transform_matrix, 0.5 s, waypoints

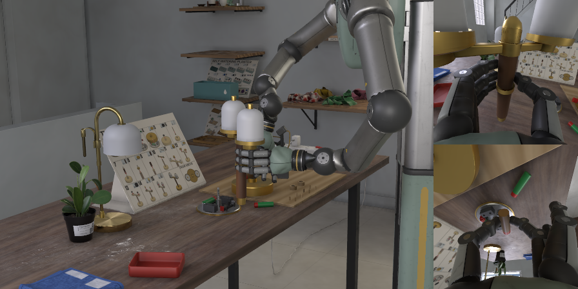R 401 -94 113, 24 23 -94, -72 69 -2, 12, tips 0 -17 144, 23 81 144, 0 13 146, -23 78 145. L 400 210 237, 99 -17 -1, -17 -99 1, 22, tips 0 21 144, 23 -19 146, 0 -19 146, -23 -22 146. Base. Camera 194 1964 653, 15 -97 -21, -99 -15 -2
right matrix: -0.647 -0.724 0.239 0.401 -0.687 0.689 0.229 -0.094 -0.331 -0.016 -0.944 0.113; gripper: 0.012; thumb: 0.000 -0.017 0.144; index: 0.023 0.081 0.144; middle: 0.000 0.013 0.146; ring: -0.023 0.078 0.145
left matrix: 0.012 -0.170 0.985 0.400 0.003 -0.986 -0.170 0.210 1.000 0.005 -0.011 0.237; gripper: 0.022; thumb: 0.000 0.021 0.144; index: 0.023 -0.019 0.146; middle: 0.000 -0.019 0.146; ring: -0.023 -0.022 0.146
base: 0.000 0.000 0.000

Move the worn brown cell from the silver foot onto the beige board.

right matrix: -0.891 -0.340 0.302 0.291 -0.310 0.940 0.144 -0.173 -0.333 0.035 -0.942 0.078; gripper: 0.000; thumb: 0.000 -0.002 0.138; index: 0.023 0.080 0.144; middle: 0.000 -0.009 0.135
left matrix: 0.011 -0.169 0.986 0.400 0.004 -0.986 -0.169 0.210 1.000 0.006 -0.011 0.238; gripper: 0.008; thumb: 0.000 -0.008 0.132; index: 0.023 -0.002 0.140; middle: 0.000 -0.001 0.138; ring: -0.023 -0.004 0.139
